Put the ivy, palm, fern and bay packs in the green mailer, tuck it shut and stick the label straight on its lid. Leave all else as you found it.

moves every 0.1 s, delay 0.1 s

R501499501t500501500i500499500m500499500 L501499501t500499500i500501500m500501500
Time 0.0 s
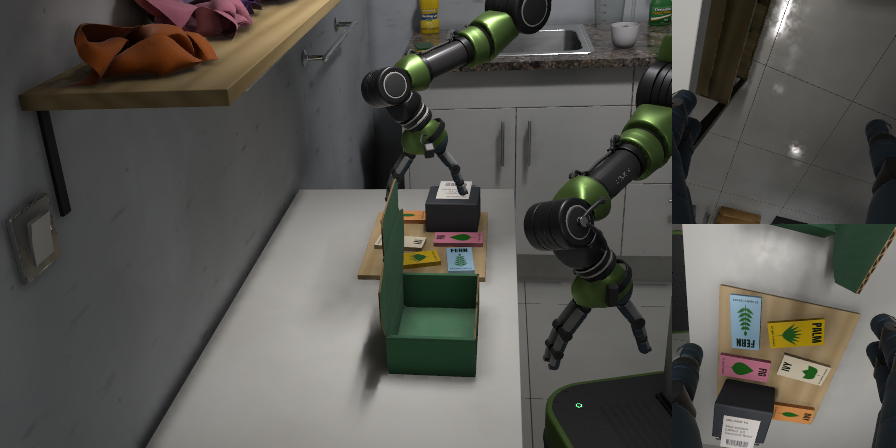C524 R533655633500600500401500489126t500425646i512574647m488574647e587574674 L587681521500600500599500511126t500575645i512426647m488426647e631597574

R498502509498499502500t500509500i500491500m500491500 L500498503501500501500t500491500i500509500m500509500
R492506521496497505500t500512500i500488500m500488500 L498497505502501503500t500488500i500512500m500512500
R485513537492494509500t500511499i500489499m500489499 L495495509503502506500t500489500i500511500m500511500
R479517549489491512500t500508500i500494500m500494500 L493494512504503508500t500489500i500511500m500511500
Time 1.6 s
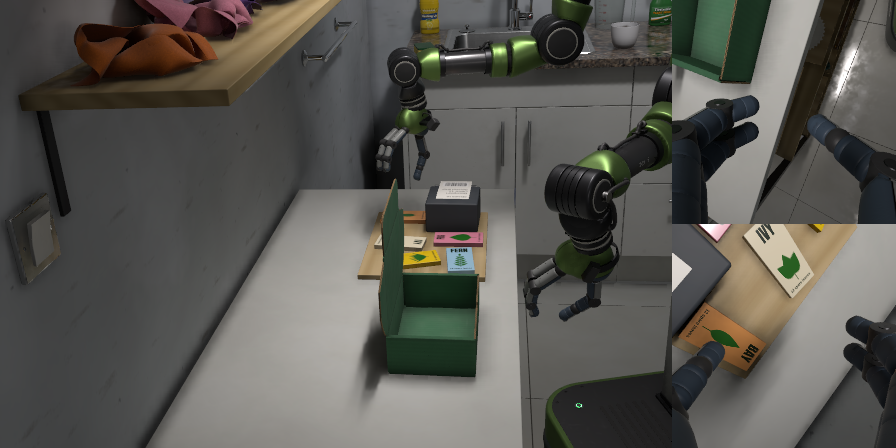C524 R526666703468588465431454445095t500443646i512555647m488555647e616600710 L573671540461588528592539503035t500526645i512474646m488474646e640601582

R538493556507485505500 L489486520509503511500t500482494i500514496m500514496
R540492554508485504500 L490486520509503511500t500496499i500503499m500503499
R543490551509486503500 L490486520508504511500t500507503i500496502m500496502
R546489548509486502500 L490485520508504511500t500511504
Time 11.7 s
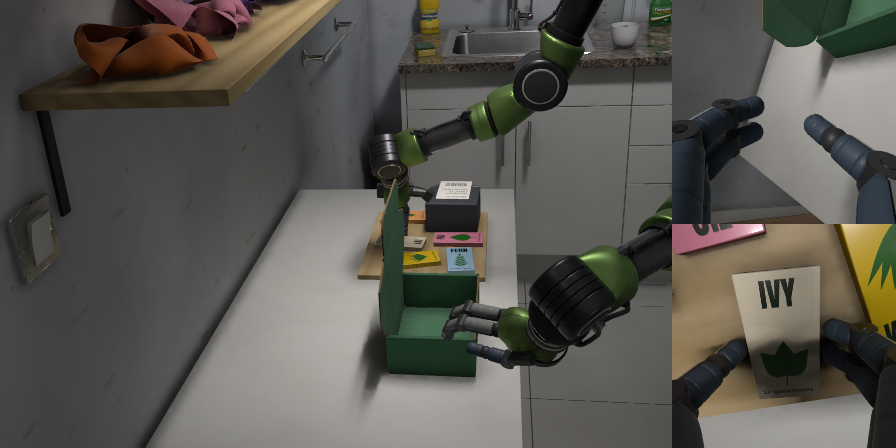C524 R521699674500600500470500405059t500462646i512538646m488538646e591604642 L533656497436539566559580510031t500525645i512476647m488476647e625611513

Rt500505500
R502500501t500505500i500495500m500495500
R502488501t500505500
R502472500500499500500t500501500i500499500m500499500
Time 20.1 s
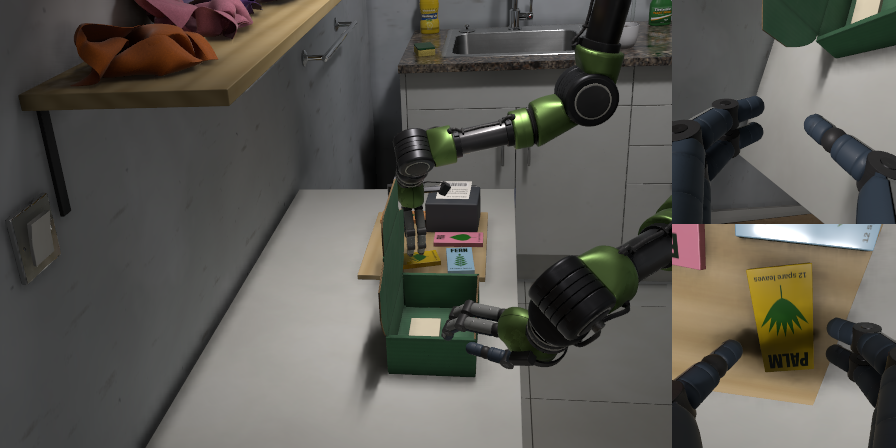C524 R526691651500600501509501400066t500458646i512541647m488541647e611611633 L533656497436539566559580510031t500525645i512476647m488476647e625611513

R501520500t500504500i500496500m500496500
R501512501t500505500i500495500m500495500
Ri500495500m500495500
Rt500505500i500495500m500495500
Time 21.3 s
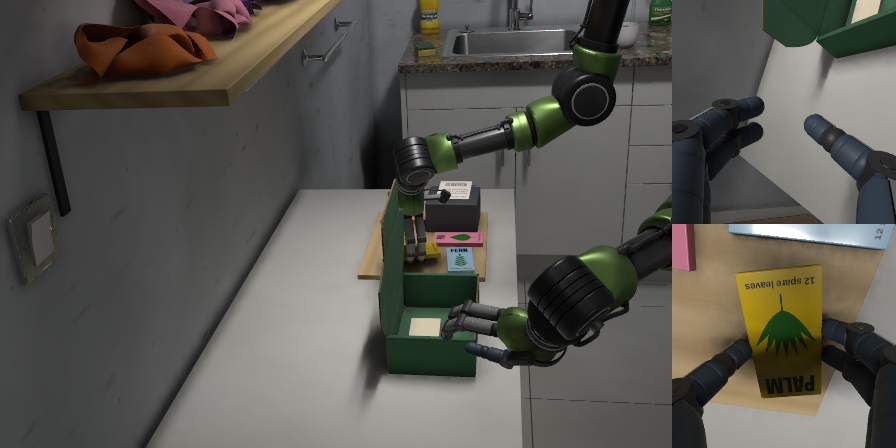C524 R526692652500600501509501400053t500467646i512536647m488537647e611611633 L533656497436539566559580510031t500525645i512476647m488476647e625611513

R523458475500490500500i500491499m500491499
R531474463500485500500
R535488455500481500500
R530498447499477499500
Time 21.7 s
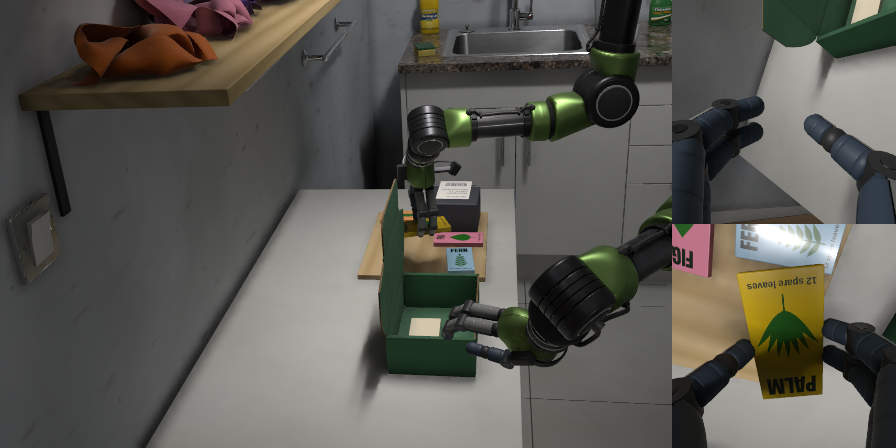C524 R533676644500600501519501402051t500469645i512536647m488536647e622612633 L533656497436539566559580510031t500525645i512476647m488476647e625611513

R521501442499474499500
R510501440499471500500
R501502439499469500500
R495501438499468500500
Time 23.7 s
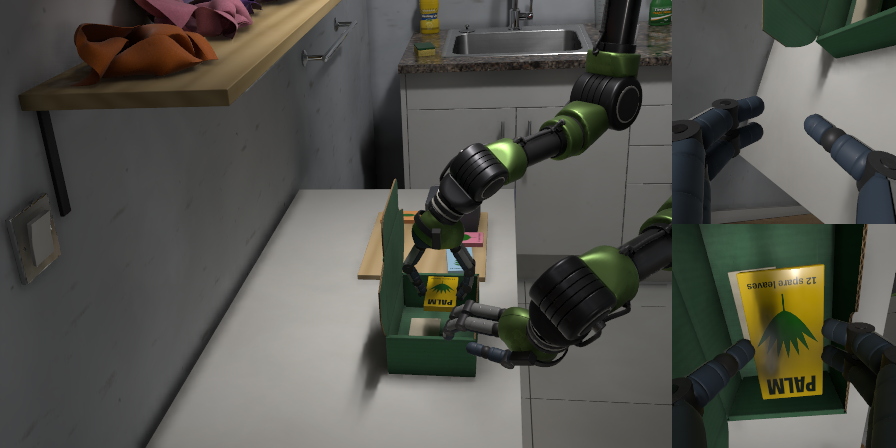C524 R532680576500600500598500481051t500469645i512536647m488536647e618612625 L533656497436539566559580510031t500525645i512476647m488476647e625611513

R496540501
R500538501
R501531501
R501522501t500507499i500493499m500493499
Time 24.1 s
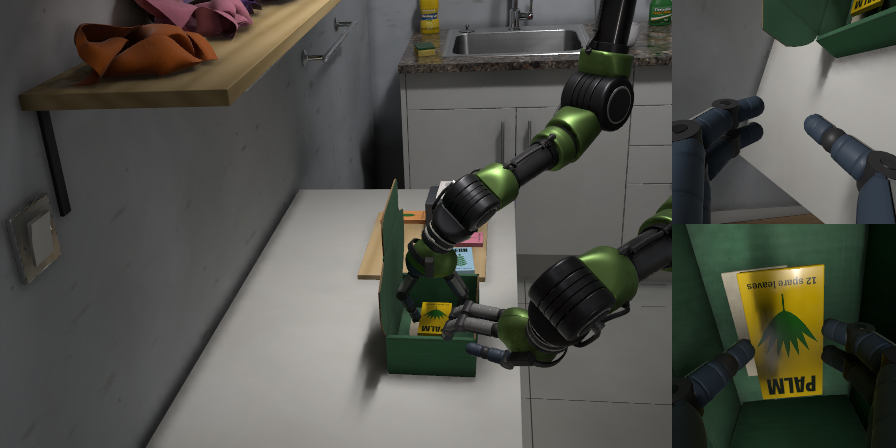C524 R529694576500600500598500481051t500469645i512536647m488536647e613610621 L533656497436539566559580510031t500525645i512476647m488476647e625611513

R501512501t500502500i500498500m500498500
R501505501t500499500i500501500m500501500
Rt500498500i500502500m500502500
Rt500497500i500503500m500503500
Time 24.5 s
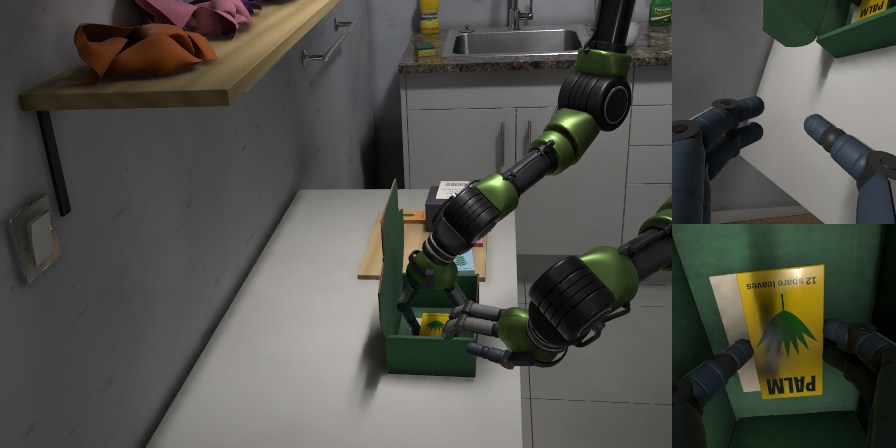C524 R529698576500600500598500481054t500467645i512538647m488538647e611610620 L533656497436539566559580510031t500525645i512476647m488476647e625611513

Rt500496500i500504500m500504500
Rt500491500i500505500m500505500
Rt500490500i500502500m500502500
Rt500491500
Rt500494500
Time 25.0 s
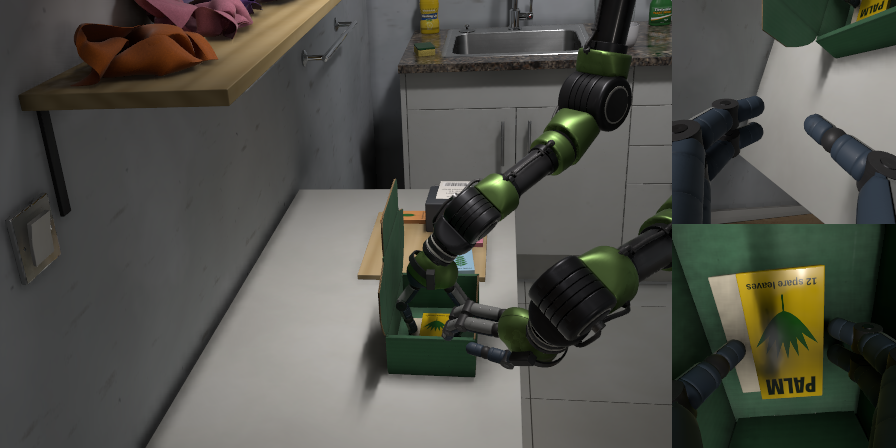C524 R530698576500600500598500481066t500459645i512542647m488542647e611610620 L533656497436539566559580510031t500525645i512476647m488476647e625611513

R501497500
R502487501
R504474501t500501500
R506463502t500503500
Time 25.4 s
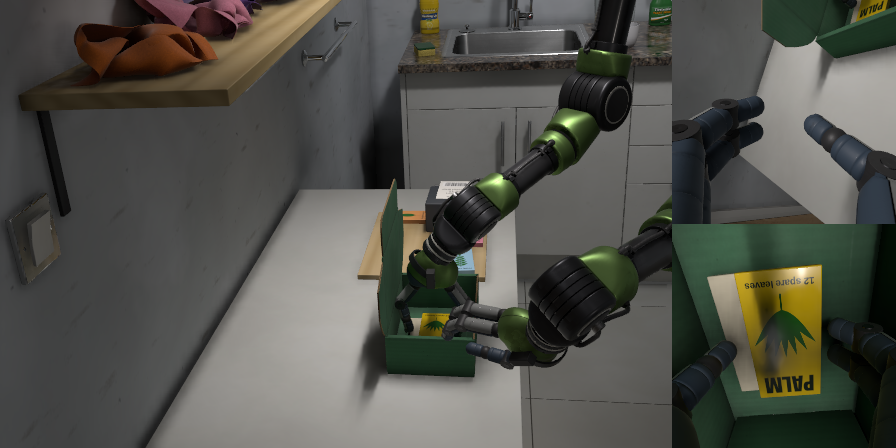C524 R530697576500600500598500481072t500453645i512542647m488542647e612610621 L533656497436539566559580510031t500525645i512476647m488476647e625611513

R508457503500501500500t500504500
R510457511500506500500
R512462521500512500500
R516474538500523500500
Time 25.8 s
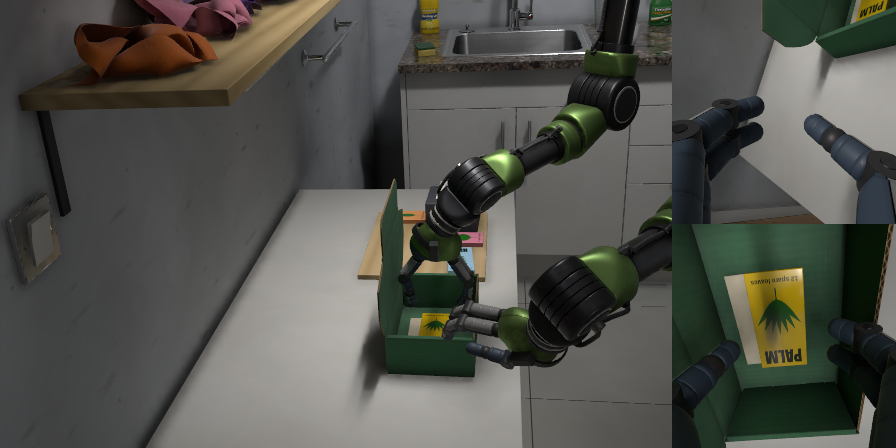C524 R532683577500600500598500479068t500457645i512542647m488542647e617611624 L533656497436539566559580510031t500525645i512476647m488476647e625611513

R518485551500532500500
R520494560500539500500
R520497562500541500500
R521499563501541500500
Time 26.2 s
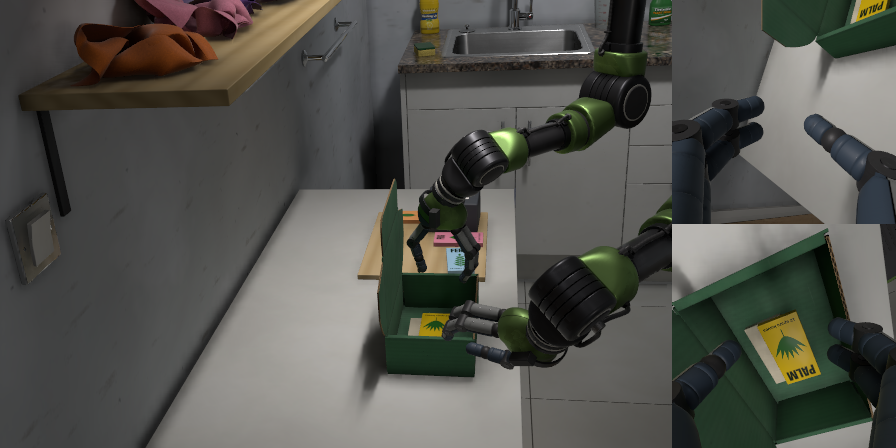C524 R537676593500600499585500447068t500457645i512542647m488542647e625613630 L533656497436539566559580510031t500525645i512476647m488476647e625611513

R521499563501542500500
R520499562500544500500
R520499560499546501500t500501500
R518499554499547503500i500499500m500499500
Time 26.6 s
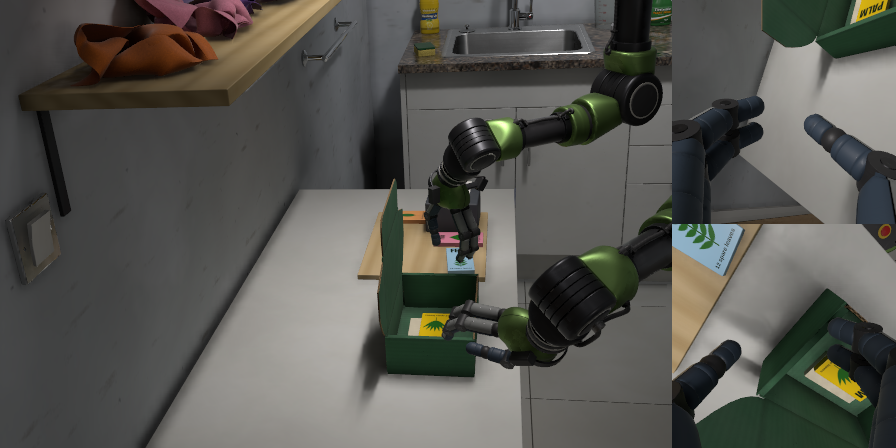C524 R543676616499600499548500412068t500457645i512542647m488542647e631613634 L533656497436539566559580510031t500525645i512476647m488476647e625611513

R516499547498547504500
R513498537497547506500
R510498528496547507500
R508498522496547509500
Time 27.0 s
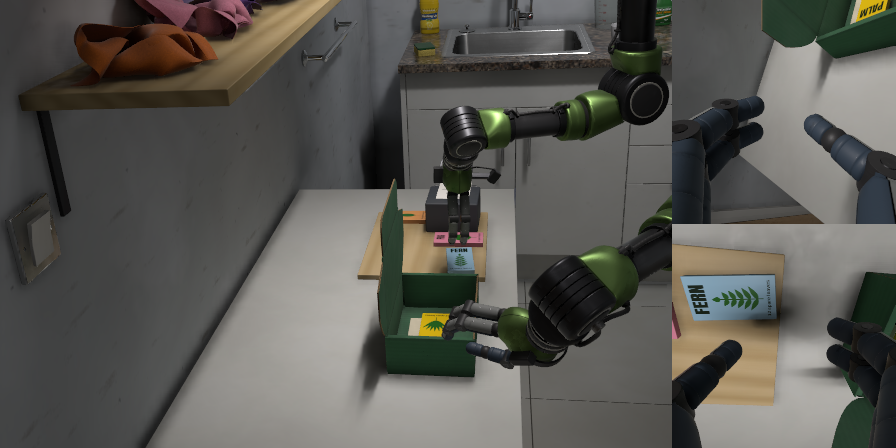C524 R547675633494600497492496400067t500458645i512541647m488541647e634613634 L533656497436539566559580510031t500525645i512476647m488476647e625611513

R507499519495546510500
R508500517493545511500
R508501516492545512500
R507502515491545512500
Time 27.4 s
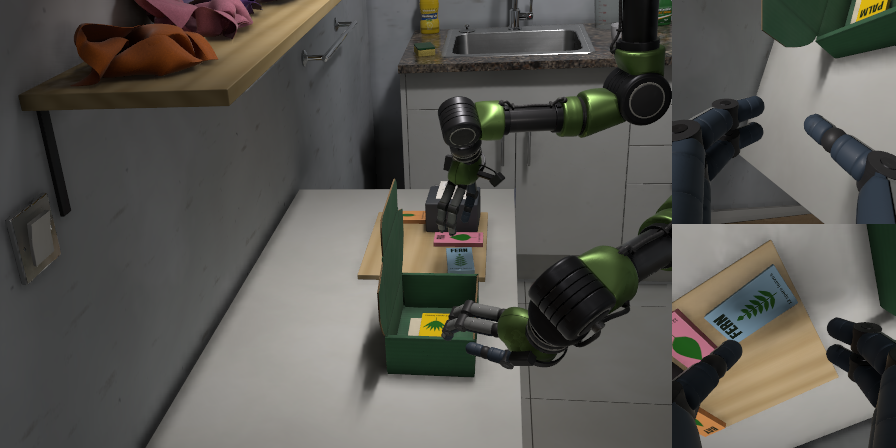C524 R549675640480598497440485421067t500458645i512541647m488541647e636612634 L533656497436539566559580510031t500525645i512476647m488476647e625611513

R506505514491545511500
R505512512491545507500
R504518510491544503500
R502522507492538499500
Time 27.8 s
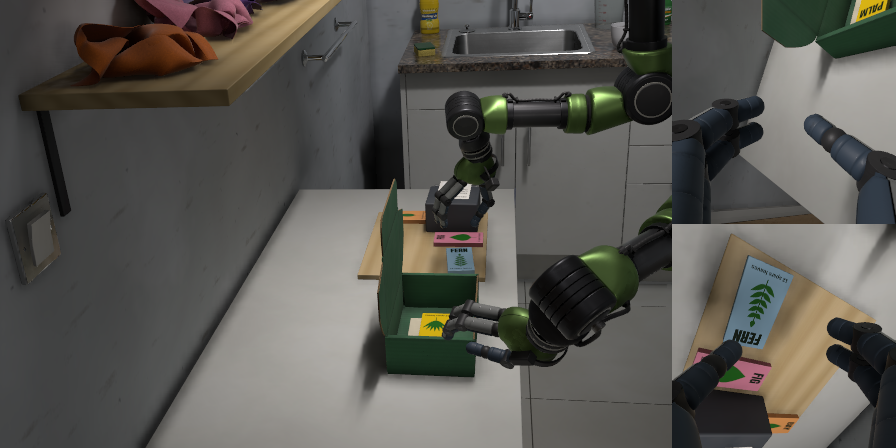C524 R551677645467594501411469467067t500458645i512541647m488541647e639612633 L533656497436539566559580510031t500525645i512476647m488476647e625611513

R501522504493529497500
R501515502495517497500
hold
hold
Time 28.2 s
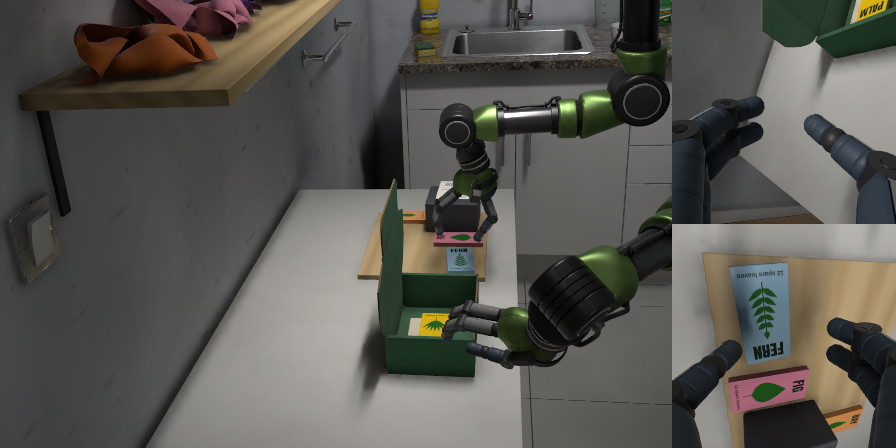C524 R551684647471596505405471506067t500458645i512541647m488541647e635612633 L533656497436539566559580510031t500525645i512476647m488476647e625611513

hold
hold
R500511500499500495500
R500522500498500489500
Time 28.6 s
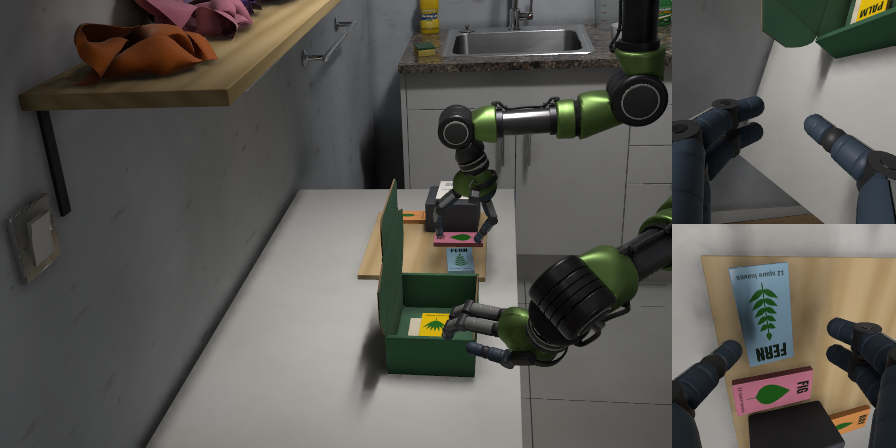C524 R551685647471596504405471508067t500458645i512541647m488541647e635613633 L533656497436539566559580510031t500525645i512476647m488476647e625611513

R499529500497501485500
R499529500497501484500
R499525500497501486500
R500519500497500488500t500504500i500496500m500496500
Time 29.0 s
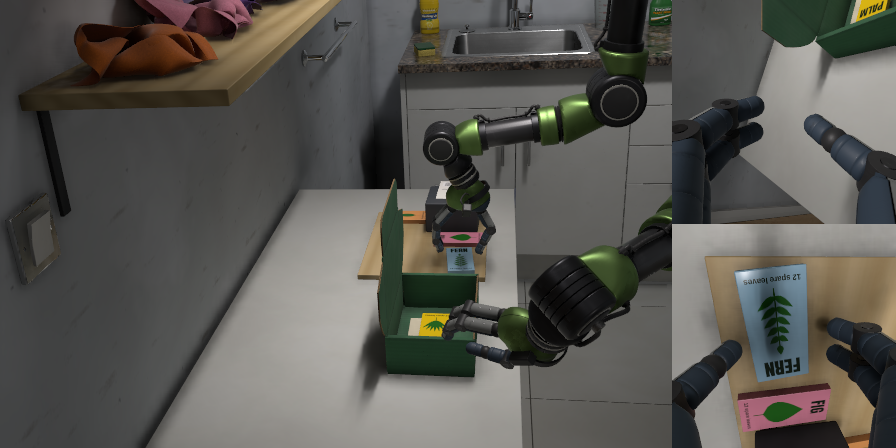C524 R551694647486599502401486509067t500458645i512541647m488541647e624612634 L533656497436539566559580510031t500525645i512476647m488476647e625611513

R501511501498500492500t500505500i500495500m500495500
R501505501t500505500i500495500m500495500
Rt500505500i500495500m500495500
Rt500505500i500495500m500495500
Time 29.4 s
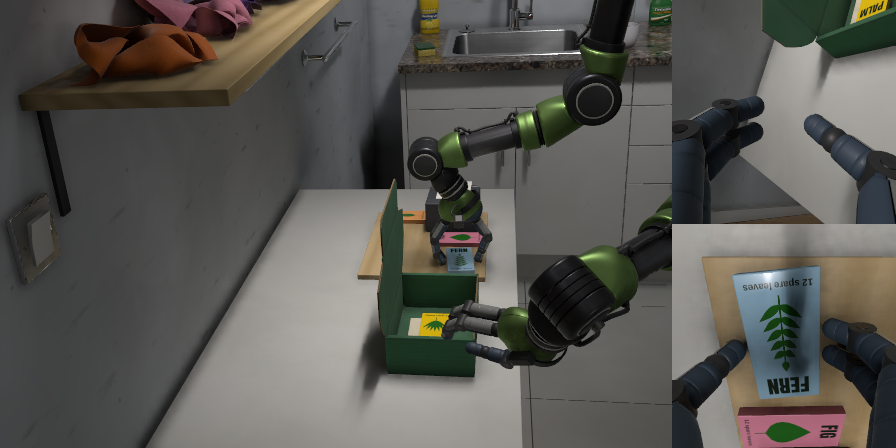C524 R551699647498600500400498509059t500461645i512537647m488537647e614611636 L533656497436539566559580510031t500525645i512476647m488476647e625611513

Rt500505500i500495500m500495500
R500499501501500502500t500505500i500495500m500495500
R501487500502498509500t500501500i500494500m500499500
R502472500504494517500t500502499i500498499m500498499
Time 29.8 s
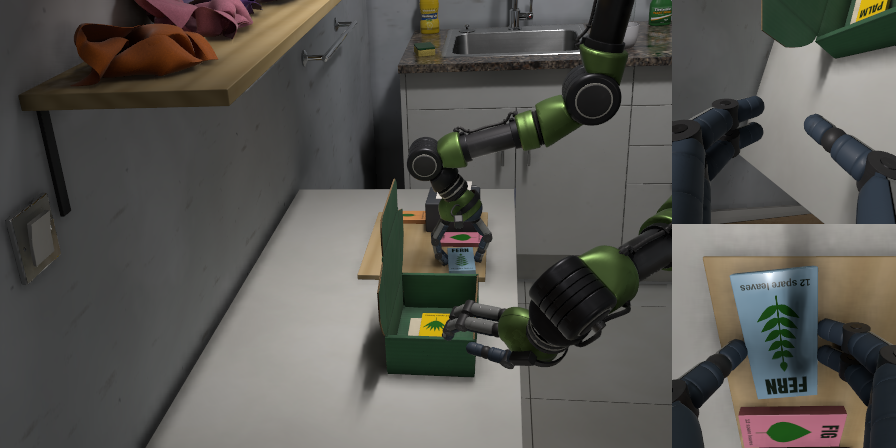C524 R551699647498600500400498510053t500463645i512533647m488533647e614611636 L533656497436539566559580510031t500525645i512476647m488476647e625611513

R503454499506484523500t500506499i500496499m500495499
R504443498508474523500t500511498i500494498m500492498
R502448494508463515500i500493499
R499461491509456506500t500511499i500492499m500492499
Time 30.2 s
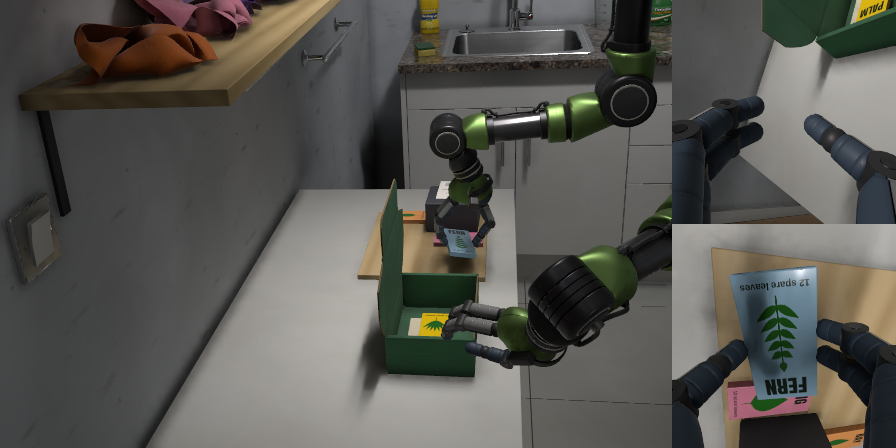C524 R551685647475597503403475493052t500464645i512532647m488532647e633613633 L533656497436539566559580510031t500525645i512476647m488476647e625611513

R495478488509453497500
R494489486509452491500
R494495485509452488500m500491498
R495498484509452487500
